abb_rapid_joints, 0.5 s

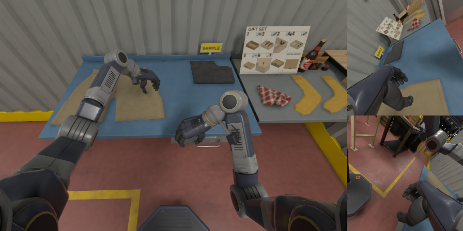R joints 8 23 -17 104 50 -115 -63, 376 -66 977, 0 1 -100, -13 99 1, 41, tips 15 19 124, 21 74 126, 4 75 125, -13 75 122, -27 77 109. L joints 13 63 -36 42 59 -71 -52, 676 116 976, 5 2 -100, -52 86 -1, 40, tips 15 -19 125, 21 -75 126, 4 -74 125, -12 -75 122, -28 -76 110. Torso joints 654. Base. Head 0 53. Camera 106 -2 1508, 61 0 -80, 0 -100 0
T_ROB_R: MoveAbsJ [7.7,23.3,-16.8,103.9,49.8,-115.0,-63.1], vmax, fine, tool0;
T_ROB_R: g_MoveTo 40.6;
T_ROB_R: Set_thumb [15.1,19.0,124.4];
T_ROB_R: Set_index [20.9,74.3,125.5];
T_ROB_R: Set_middle [4.1,74.8,124.9];
T_ROB_R: Set_ring [-12.7,75.1,122.0];
T_ROB_R: Set_little [-27.3,76.8,109.3];
T_ROB_L: MoveAbsJ [13.1,63.0,-35.8,41.6,58.9,-71.5,-52.4], vmax, fine, tool0;
T_ROB_L: g_MoveTo 40.1;
T_ROB_L: Set_thumb [14.8,-19.3,124.6];
T_ROB_L: Set_index [21.3,-74.5,125.8];
T_ROB_L: Set_middle [4.0,-74.3,125.3];
T_ROB_L: Set_ring [-12.3,-74.6,121.8];
T_ROB_L: Set_little [-27.7,-76.2,109.7];
Set_torso [654.1];
Set_base [0.0,0.0,0.0];
Set_head [0.1,52.6];

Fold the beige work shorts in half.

T_ROB_R: MoveAbsJ [7.7,23.2,-16.8,104.1,49.8,-115.1,-63.0], vmax, fine, tool0;
T_ROB_R: g_MoveTo 40.9;
T_ROB_R: Set_thumb [15.1,19.1,124.4];
T_ROB_R: Set_middle [4.1,74.6,124.9];
T_ROB_R: Set_little [-27.2,77.0,109.3];
T_ROB_L: MoveAbsJ [13.2,62.9,-35.8,42.0,58.9,-71.6,-52.1], vmax, fine, tool0;
T_ROB_L: g_MoveTo 40.2;
T_ROB_L: Set_thumb [14.9,-19.1,124.6];
T_ROB_L: Set_index [21.3,-74.6,125.8];
T_ROB_L: Set_middle [4.1,-74.5,126.0];
T_ROB_L: Set_ring [-12.3,-74.5,121.8];
T_ROB_L: Set_little [-27.7,-76.4,109.7];
Set_base [99.2,85.5,-4.0];
